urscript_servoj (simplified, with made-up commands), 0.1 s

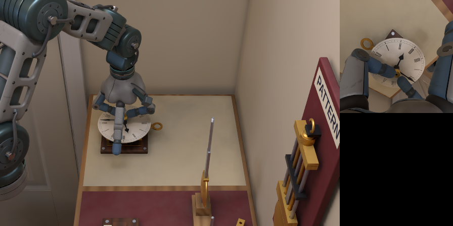R joints 12 -76 27 110 0 43 -124, 384 300 807, 0 0 -100, -99 -14 0, 11, tips 0 -15 128, 124 0 138, 0 15 128, -124 0 138. Torso joints 524. Camera 685 -618 1768, -14 70 -70, 97 22 3
servoj([0.2020, -1.3186, 0.4638, 1.9265, -0.0043, 0.7543, -2.1607])
rq_move(237)
set_thumb([0.000, -0.015, 0.128])
set_index([0.124, 0.000, 0.138])
set_middle([0.000, 0.015, 0.128])
set_ring([-0.124, 0.000, 0.138])
set_torso([0.524])

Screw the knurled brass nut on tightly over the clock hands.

servoj([0.2028, -1.3204, 0.4642, 1.9277, -0.0038, 0.7523, -2.1633])
rq_move(255)
set_thumb([0.000, -0.010, 0.128])
set_middle([0.000, 0.010, 0.128])
